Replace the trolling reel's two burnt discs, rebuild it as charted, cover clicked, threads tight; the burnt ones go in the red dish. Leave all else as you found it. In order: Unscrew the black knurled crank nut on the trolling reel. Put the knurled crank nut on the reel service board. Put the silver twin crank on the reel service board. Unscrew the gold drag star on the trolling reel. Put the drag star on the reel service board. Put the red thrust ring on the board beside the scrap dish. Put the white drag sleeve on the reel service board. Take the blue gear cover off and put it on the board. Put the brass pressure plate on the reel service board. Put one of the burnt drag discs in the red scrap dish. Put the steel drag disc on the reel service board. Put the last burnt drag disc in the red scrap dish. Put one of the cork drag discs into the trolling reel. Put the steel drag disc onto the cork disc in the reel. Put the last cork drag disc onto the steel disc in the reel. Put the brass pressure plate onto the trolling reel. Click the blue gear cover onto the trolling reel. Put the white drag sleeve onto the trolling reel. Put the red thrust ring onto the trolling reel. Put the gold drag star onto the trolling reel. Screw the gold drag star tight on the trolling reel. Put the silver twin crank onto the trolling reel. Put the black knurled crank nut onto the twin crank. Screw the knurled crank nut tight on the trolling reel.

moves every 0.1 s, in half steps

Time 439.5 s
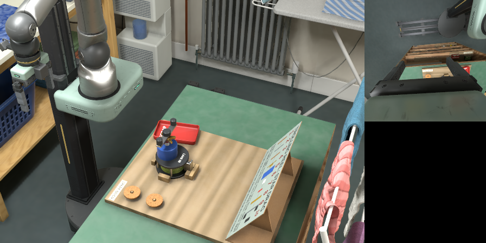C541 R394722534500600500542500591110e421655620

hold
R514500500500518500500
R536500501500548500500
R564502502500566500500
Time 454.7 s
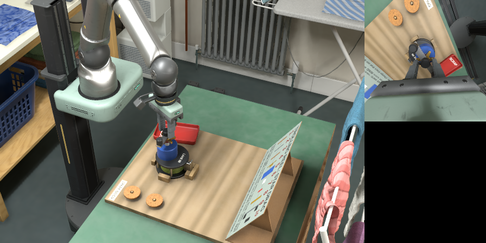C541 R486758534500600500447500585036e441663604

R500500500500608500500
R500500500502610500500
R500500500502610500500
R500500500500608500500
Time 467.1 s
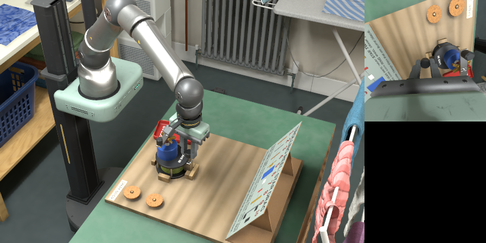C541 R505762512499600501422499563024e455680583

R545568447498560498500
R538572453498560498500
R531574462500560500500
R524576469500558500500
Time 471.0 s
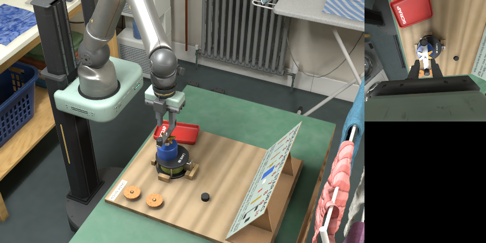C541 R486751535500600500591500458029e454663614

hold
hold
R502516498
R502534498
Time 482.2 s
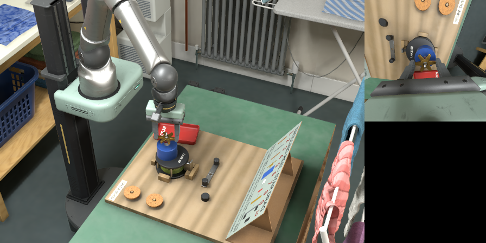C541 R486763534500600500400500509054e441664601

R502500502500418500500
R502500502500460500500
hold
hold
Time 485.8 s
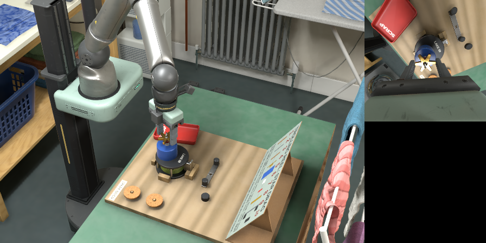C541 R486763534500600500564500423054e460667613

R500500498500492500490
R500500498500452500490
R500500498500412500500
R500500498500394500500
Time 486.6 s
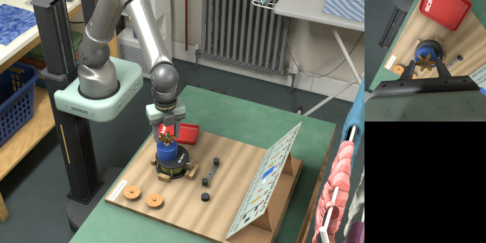C541 R486763534500600500592500540054e453665608

R502500498500390498500
R502500498500388498500
R502500498500388498500e487498492
R502500498500388498500
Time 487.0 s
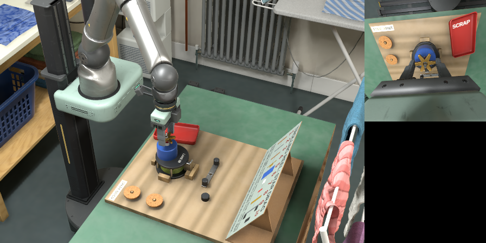C541 R486763534500600500531500595054e449664606

R502500500500388498500
R502500500500390498500
R502500500500390500500
R502500500500390500500
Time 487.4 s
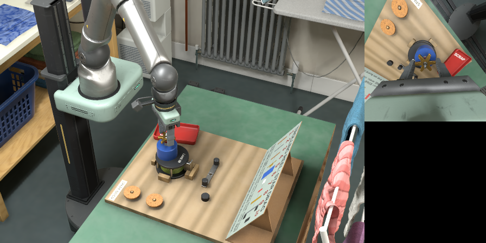C541 R486763534500600500450500586054e445664604

R502500500500390500500
R502500500500390500500
R502500500502390500500
R502500500500392500500
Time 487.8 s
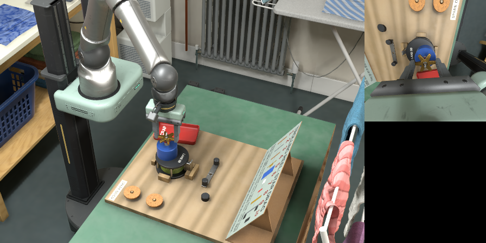C541 R486763534500600500402500520054e442664602

R502500500500398500500
R502500500500438500500
R502500500500478500500
hold
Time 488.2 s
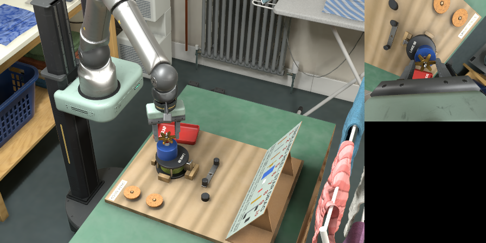C541 R486763534500600500402500482054e440664600

hold
R502500500500502500512
hold
hold
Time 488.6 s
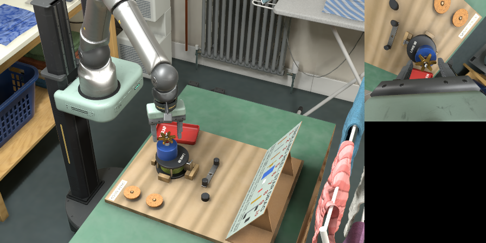C541 R487763534500600500402500482066e440664600

hold
R498500500500508500500
R500500502500546500500
R500500502500588500500
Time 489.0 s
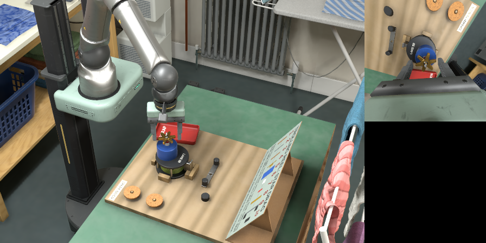C541 R487763534500600500400500507066e440664601

R500500500500606500500
R500500498500610500500
R500500500500610500500
R500500500502608500500
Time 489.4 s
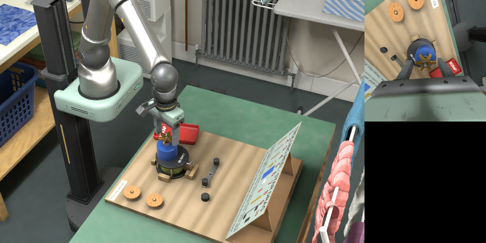C541 R487763534500600500438500579066e444664603

R500500500502608500500
R500500500500608500500e523502513
R500500500500608502500
R500500500500610500500
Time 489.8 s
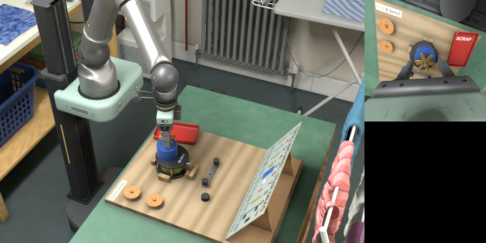C541 R487763534500600500517500599066e448664605

R498500500500610500500
R498500500500608500500
R502500500500608500500
R500500500500610500500
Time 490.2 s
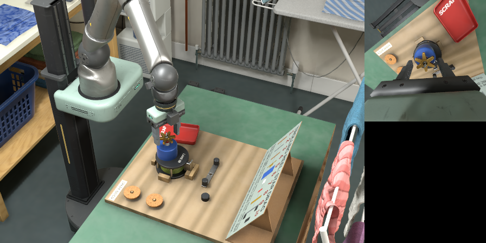C541 R486763534500600500584500554066e451664608

R500500500500610500500
R500502500500608500500
R500500500500608500500
R500500500500608500500
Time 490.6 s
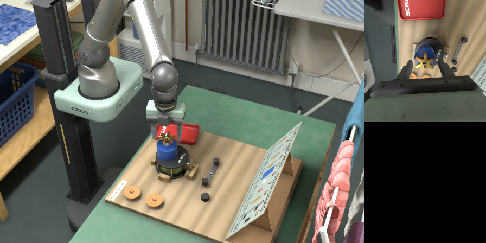C541 R486763534500600500596500473066e455665610

R500500500500610500500
R500500500500602500500e528510514
R500500500500562500500
R500500500500520500500
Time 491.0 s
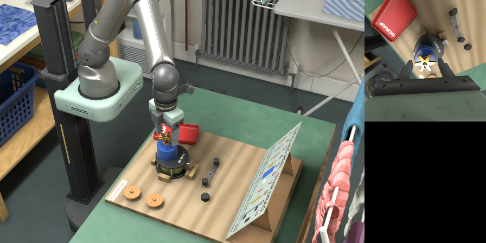C541 R486763534500600500565500424066e461667613

hold
R500500500500500500460
R502500500500500500460
R500500500500500500460
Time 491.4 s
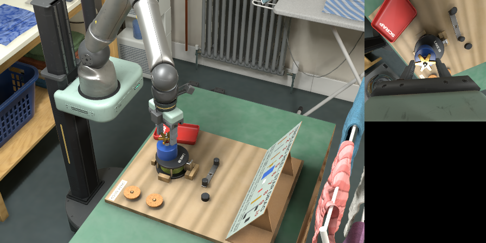C541 R486763534500600500564500424054e461667613

R502500500500500500490
R502500500500492500490
R500500500500452500490
R500500500500412498500
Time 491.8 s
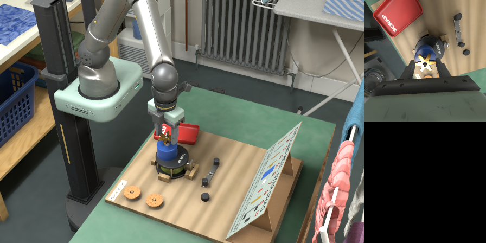C541 R486763534500600500581500442054e460667612

R500500500500394500500
R502500500500390500500
R502500500500390500500
R502500500500390500500
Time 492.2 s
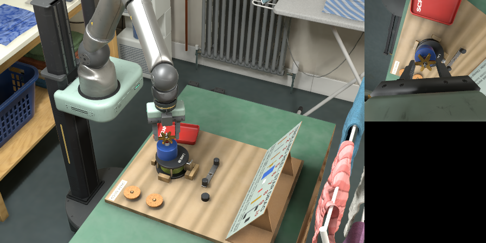C541 R486763534500600500598500521054e454665609

R502500500500392500500
R502500500500392500500
R502500500500390500500
R502500500500390500500
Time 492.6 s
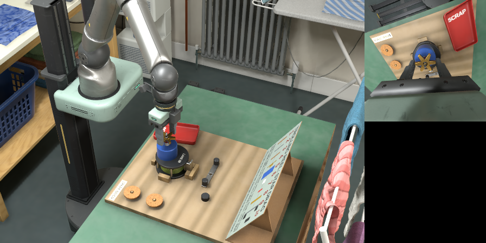C541 R486763534500600500550500587054e450664607

R502500500500390500500
R502500500500392500500
R502500500500392500500
R502500500500390500500
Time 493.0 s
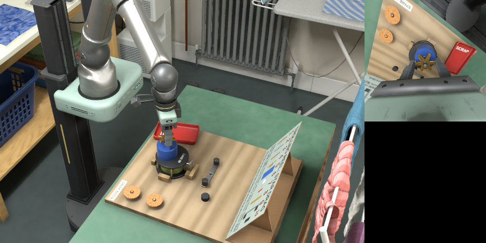C541 R486763534500600500469500595054e446664604

R502500500500390500500
R502500500500390500500
R502500500500390500500
R502500500500392500500e493500493
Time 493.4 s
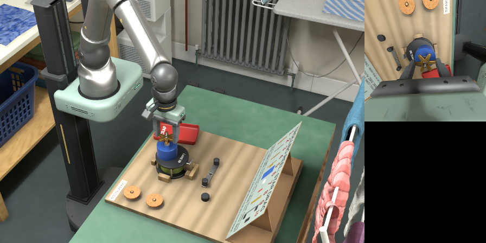C541 R486763534500600500408500540054e442664602

R502500500500392500500
R502500500500398500500
R502500500500436500500
hold
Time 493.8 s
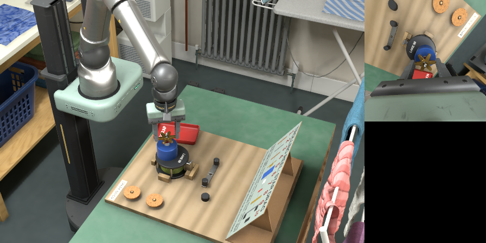C541 R486763534500600500402500482054e440663601

hold
hold
R500500500500500500512
hold
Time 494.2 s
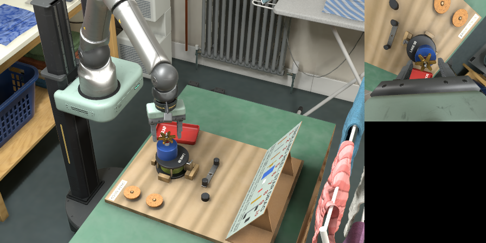C541 R486763534500600500402500481066e440663601

R500500500
hold
R500500500500526500500
R500500500500570500500
R500500500500600500500
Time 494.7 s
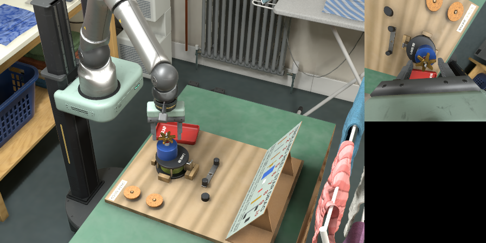C541 R486763534500600500400500507066e441663601

R500500500500608500500
R500500500500610500500
R500502500500610500500
R500502500500610500500
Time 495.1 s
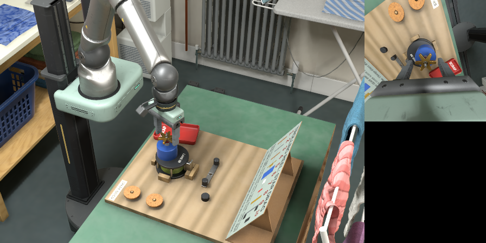C541 R486763534500600500438500578066e444664603

R500500500500608500500
R500498500500608500500
R500500500500610500500
R500500500500610500500
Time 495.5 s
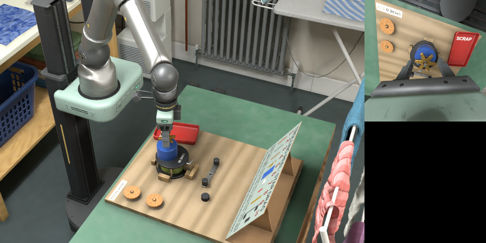C541 R486763534500600500517500599066e448664605

R500500500502610500500
R500500500500608500500
R500500500500608500500e522506515
R500500500500608500500
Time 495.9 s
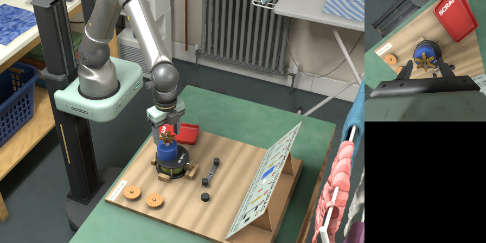C541 R486763534500600500584500554066e452665608

R500500500500610500500
R498500500500610500500
R500500500500608500500
R500502500500608500500
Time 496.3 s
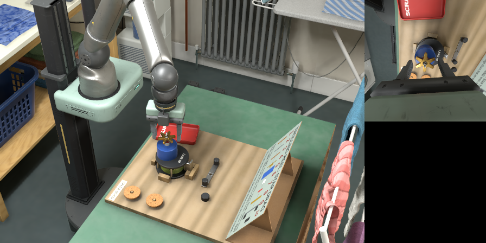C541 R486763534500600500596500473066e456666611

R500500500500610500500
R500500500500584500500
R502500500500538500500
hold
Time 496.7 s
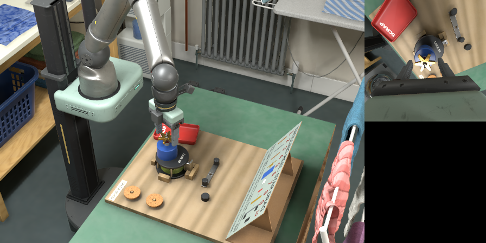C541 R487763534500600500565500424066e460667612

hold
R498500500500500500460
R498500500500500500460
R500500500500500500460
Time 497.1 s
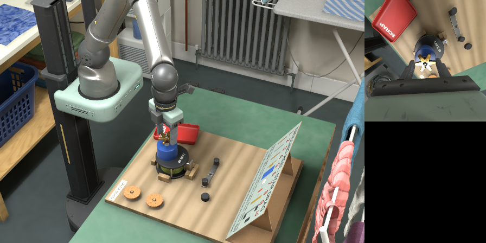C541 R486763534500600500565500424054e460667612

R500500500500500500490
R500500500500474500490
R500500500500430500490
R500500498500400500500
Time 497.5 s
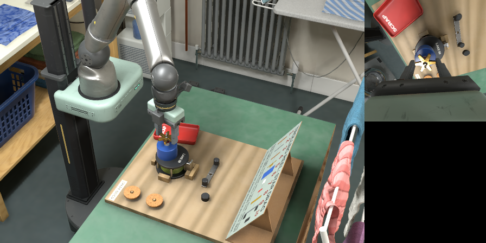C541 R486763534500600500581500442054e458666612

R500500498500392500500
R500500498500392500500
R502500498500392500500
R502500498500390500500
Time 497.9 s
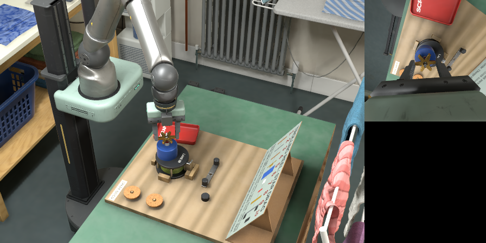C541 R486763534500600500598500521054e453665609

R502500498500390500500
R502500500500390500500
R502500500500390498500
R502500500500390498500
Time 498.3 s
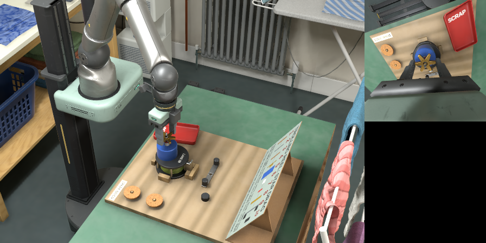C541 R486763534500600500549500587054e449664606

R502500500500392500500e491498493
R502500500500392500500
R502500500500390500500
R502500500500390500500
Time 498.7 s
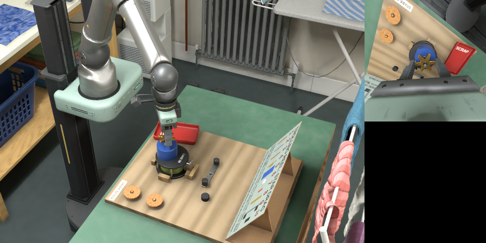C541 R486763534500600500469500595054e446664604

R502500500500392500500
R502500500502392500500
R502500500502390500500
R502500502500390500500
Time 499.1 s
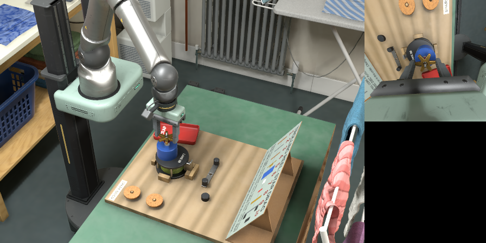C541 R486763534500600500408500540054e442664602

R502500502500392500500
R502500500502416500500
R502500500502460500500
R502500500500490500500
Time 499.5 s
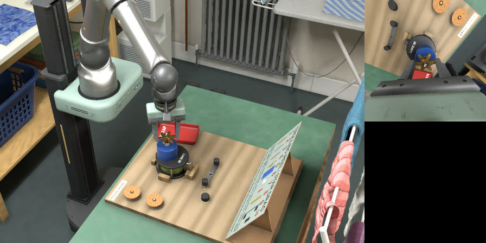C541 R486763534500600500402500482054e440664600

hold
hold
R502500502500502500512
hold
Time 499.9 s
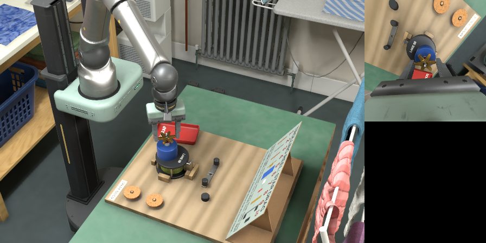C541 R486763534500600500402500482066e440664601

hold
hold
R498500500500526500500
R500500500500570500500
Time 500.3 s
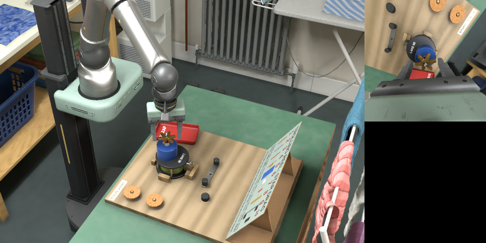C541 R486763534500600500400500497066e440664601

R500500500500598500500
R500502498500608500500
R500500500500610500500
R500500500500610500500
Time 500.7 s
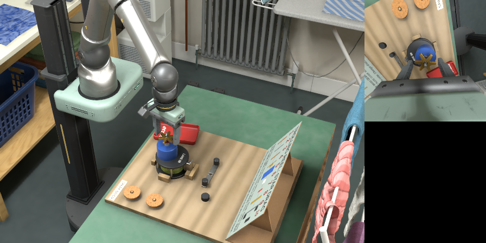C541 R487763534500600500430500572066e443664603

R500500500500610500500
R498500500500608500500
R500500500502608500500e521502513
R500500500502608500500
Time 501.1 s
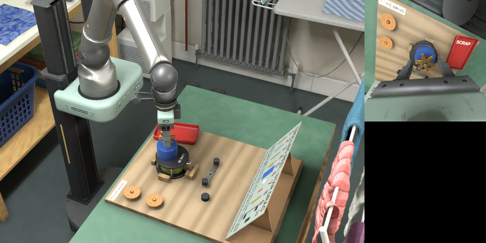C541 R486763534500600500506500600066e447664605

R502500500500610500500
R498500500500610500500
R500500500500608500500
R500500500500608502500
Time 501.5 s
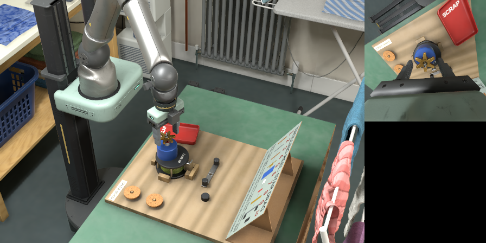C541 R486763534500600500578500562066e450664607

R500500500500608500500
R500500500500610500500
R500500500500610500500
R500500500500608500500
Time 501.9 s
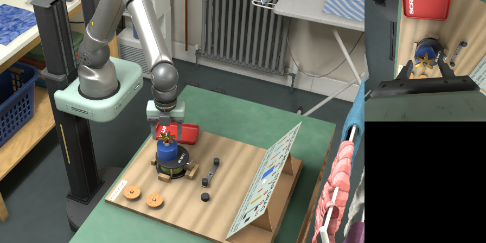C541 R486763534500600500599500483066e455665610

R500500500500608500500
R500500500500608500500e530510514
R500500500500584500500
R500500500500540500500
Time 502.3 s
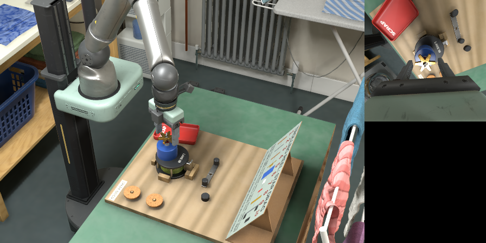C541 R486763534500600500566500425066e460667613

hold
R500500500
R502500500500500500460
R500500500500500500460
